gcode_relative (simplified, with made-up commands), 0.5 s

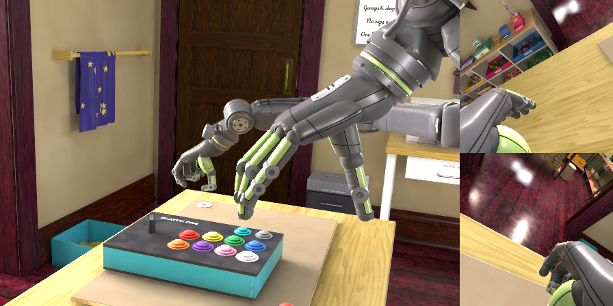R 634 -455 75, 0 2 -100, 91 -42 -1, 27, tips 16 18 108, 16 75 107, 6 43 73, -10 40 65, -22 39 59. L 423 266 294, 0 0 -100, -100 0 0, 96, tips 15 12 123, 21 -106 124, 4 -106 125, -13 -107 122, -28 -104 102. Base. Camera 469 773 461, 6 -97 -23, -100 -8 5

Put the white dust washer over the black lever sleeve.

T1 G91 G1 X-15.0 Y-80.6 Z-31.3 A0.1 B-0.2 C-4.7 S29.4
T1 M100 (thumb) 0.0 -1.1 -0.7
T1 M100 (index) 0.3 2.1 -0.1
T2 G91 G1 X-0.1 Y-0.5 Z0.1
